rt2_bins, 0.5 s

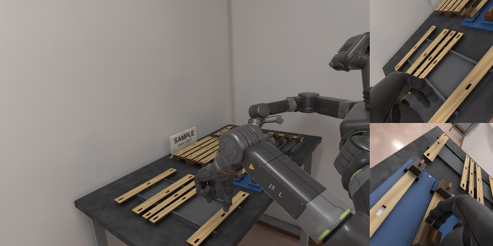R 469 1 37, 2 1 -100, -2 100 1, 44, tips 15 17 124, 24 76 126, 6 76 126, -10 40 63, -22 40 57. L 336 453 128, 0 0 -100, -96 29 0, 41, tips 15 -19 125, 24 -75 126, 6 -75 126, -10 -40 66, -21 -39 60. Base. Camera 14 907 502, 65 -71 -27, -75 -66 -8

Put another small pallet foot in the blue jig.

0 128 128 139 128 128 128 137 128 128 128 128 128 128 128 128 128 128 128 129 128 128 129 128 128 128 128 128 128 145 128 128 128 128 128 128 128 128 128 128 128 128 128 128 128 128 128 128
